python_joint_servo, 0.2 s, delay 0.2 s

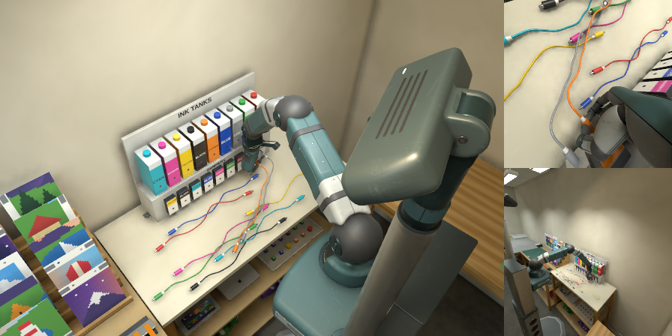R joints 24 66 75 30 -117, 605 -280 40, 13 -65 -75, 4 76 -65, 2, tips 18 33 107, 19 54 108, 6 46 62. Torso joints 788. Base. Camera -111 531 1197, 46 -50 -74, -73 -68 1
arm.servo_j([0.413, 1.150, 1.316, 0.530, -2.036])
arm.gripper.move(0.002)
arm.move_thumb(0.018, 0.033, 0.107)
arm.move_index(0.019, 0.054, 0.108)
arm.move_middle(0.006, 0.046, 0.062)
torso.move(0.788)
base.move(0.000, 0.000, 0.000)

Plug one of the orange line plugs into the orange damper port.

arm.servo_j([0.409, 1.188, 1.245, 0.582, -2.014])
arm.gripper.move(0.000)
arm.move_thumb(0.018, 0.043, 0.102)
arm.move_index(0.022, 0.039, 0.097)
